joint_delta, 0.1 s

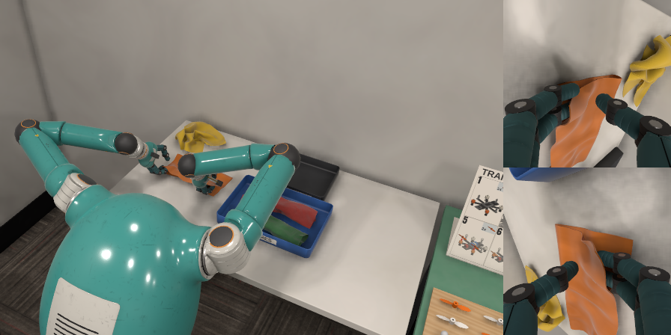R joints 133 39 -91 121 60 -87 -60, 497 27 35, 64 2 -77, -77 8 -63, 18, tips 0 -18 146, 12 17 147, -12 17 147. L joints 81 94 -47 142 -126 65 84, 507 224 36, 65 -16 -75, 76 10 64, 18, tips 0 18 146, 12 -16 147, -12 -17 147. Torso joints 318. Base. Camera -632 -590 1163, 71 29 -64, 42 -91 5

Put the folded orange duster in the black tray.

R500502500507500497504504t500498500i500502500m500502500 L504503501499518502494504t500502500i500497500m500498500 B500500500
